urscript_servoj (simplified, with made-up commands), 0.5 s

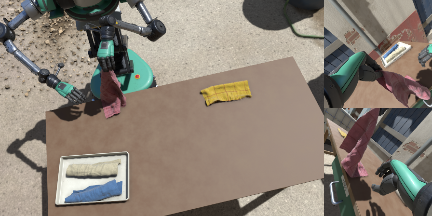R joints 74 70 -86 107 136 -10 -62, 550 -154 900, 37 41 -83, 56 62 55, 32, tips 15 24 124, 21 71 125, 4 70 125, -13 71 121, -28 73 109. L joints 62 24 -37 122 25 -92 37, 535 36 1095, 39 -11 -91, -88 26 -41, 0, tips 15 -38 126, 20 -52 126, 4 -51 126, -13 -46 122, -27 -49 109. Torso joints 229. Base. Camera 1298 234 2154, -42 2 -91, 20 98 -7
right: servoj([1.2927, 1.2174, -1.4939, 1.8744, 2.3680, -0.1722, -1.0820])
right: rq_move(170)
right: set_thumb([0.015, 0.024, 0.124])
right: set_index([0.021, 0.071, 0.125])
right: set_middle([0.004, 0.070, 0.125])
right: set_ring([-0.013, 0.071, 0.121])
right: set_little([-0.028, 0.073, 0.109])
left: servoj([1.0854, 0.4158, -0.6503, 2.1297, 0.4440, -1.6035, 0.6498])
left: rq_move(255)
left: set_thumb([0.015, -0.038, 0.126])
left: set_index([0.020, -0.052, 0.126])
left: set_middle([0.004, -0.051, 0.126])
left: set_ring([-0.013, -0.046, 0.122])
left: set_little([-0.027, -0.049, 0.109])
set_torso([0.229])
set_base([0.000, 0.000, 0.0000])

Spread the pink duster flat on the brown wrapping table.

right: rq_move(169)
right: set_thumb([0.015, 0.024, 0.125])
right: set_middle([0.004, 0.071, 0.125])
left: servoj([1.0849, 0.4158, -0.6500, 2.1285, 0.4433, -1.6005, 0.6497])
left: set_thumb([0.016, -0.057, 0.119])
left: set_index([0.020, -0.041, 0.122])
left: set_middle([0.005, -0.046, 0.124])
set_base([0.000, 0.000, -0.0001])
